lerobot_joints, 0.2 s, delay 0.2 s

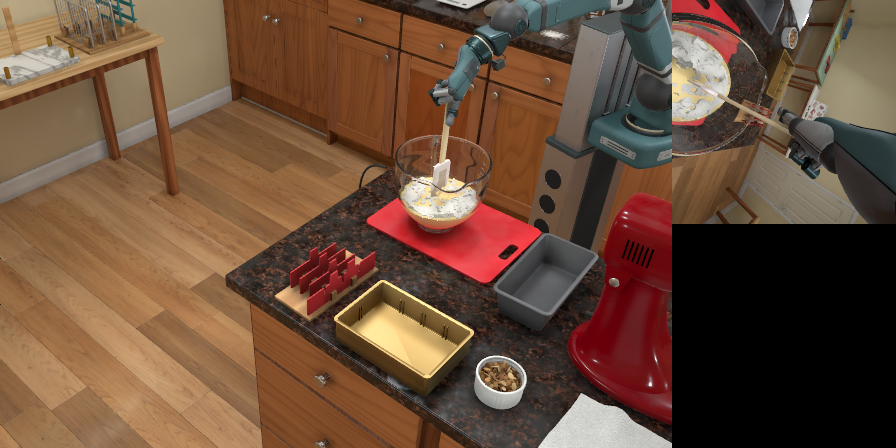R joints 96 28 69 27 -81, -52 -723 1243, -66 -53 -54, 72 -65 -24, 0, tips 65 95 79, 23 46 60, 5 45 54. Torso joints 641. Base. Camera 968 -1634 1915, -66 45 -60, 55 83 1
{"j1.pos": 96.4, "j2.pos": 28.4, "j3.pos": 69.4, "j4.pos": 27.1, "j5.pos": -80.6, "grip.pos": 0, "thumb_x.pos": 65.3, "thumb_y.pos": 95.1, "thumb_z.pos": 79.5, "index_x.pos": 22.7, "index_y.pos": 46.4, "index_z.pos": 59.8, "middle_x.pos": 5.1, "middle_y.pos": 44.8, "middle_z.pos": 54.2, "t1.pos": 641.5, "forward.pos": 0.0, "left.pos": 0.0, "turn_left.pos": 0.0}

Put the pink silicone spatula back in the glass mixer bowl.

{"j1.pos": 96.5, "j2.pos": 33.7, "j3.pos": 69.7, "j4.pos": 19.3, "j5.pos": -82.3, "grip.pos": 0, "thumb_x.pos": 64.5, "thumb_y.pos": 95.4, "thumb_z.pos": 79.8, "index_x.pos": 22.7, "index_y.pos": 47.4, "index_z.pos": 54.8, "middle_x.pos": 5.1, "middle_y.pos": 47.8, "middle_z.pos": 52.2, "t1.pos": 641.7, "forward.pos": -0.1, "left.pos": 0.0, "turn_left.pos": 0.0}
